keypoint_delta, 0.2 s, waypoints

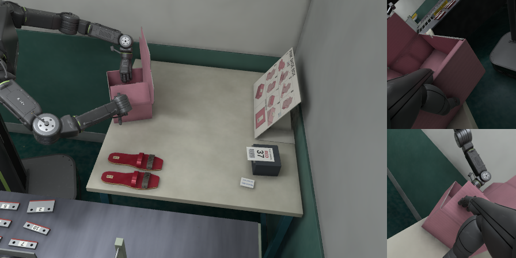R -272 1123 1195, -4 98 18, -22 -19 96, 81, tips 13 -32 89, 17 110 90, 4 114 89, -10 111 88, -26 105 70. L -301 1209 1544, 0 100 8, 2 -8 100, 2, tips 16 -38 103, 16 -54 104, 3 -51 103, -11 -48 101, -23 -50 91. Base. Camera 2045, 4 71 70, 100 -6 0

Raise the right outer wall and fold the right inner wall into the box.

R500504501498498502502502494t500500500i500501500m498499501l500501499 L499507502498501496498500505t502465474i501524489m501507497r501501499l499500500 B501499500
